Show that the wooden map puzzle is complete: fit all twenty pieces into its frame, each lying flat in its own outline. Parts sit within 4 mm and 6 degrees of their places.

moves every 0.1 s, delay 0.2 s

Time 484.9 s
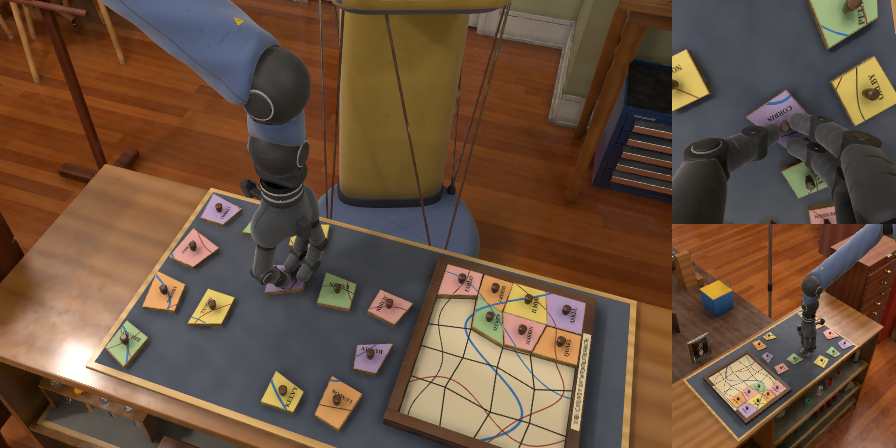C547 R485703411500600501570500571006t500486676i515514678m485514677e403565457

Ri500492498
Rm500498500
hold
hold
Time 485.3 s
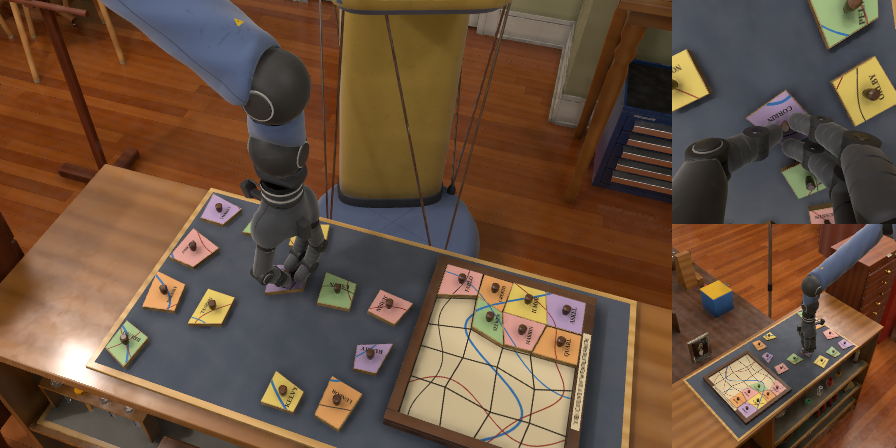C547 R485703411500600501570499571001t500487675i515514678m485509675e403565457

Ri500492497m500499500
R501498501
R501497501
R501493501
R501487501499499500500
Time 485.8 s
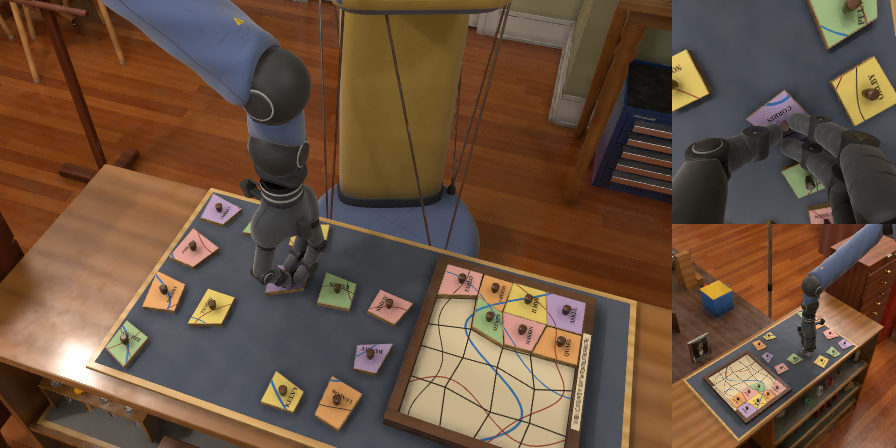C547 R485703411500600501570499571001t500487675i515513678m485507676e403565457

R504477500500492500500
R510470499500483500500
R522474496500471500500t500506498
R531484493500461500500e527484484
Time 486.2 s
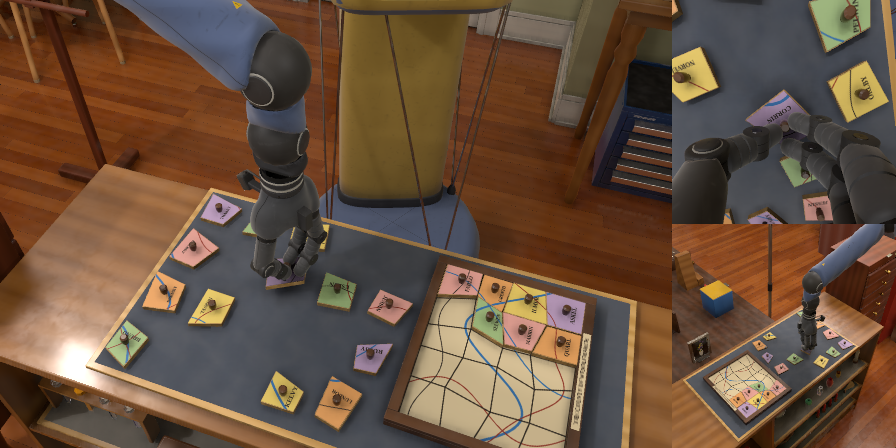C547 R486696411500600500565500576001t500487675i515513678m485507675e402562458

R537493491500456501500t500505498e535486479
R538497491500455500500e537489479
R537498492500456500500e535492481
R537498492500456500500e535492482
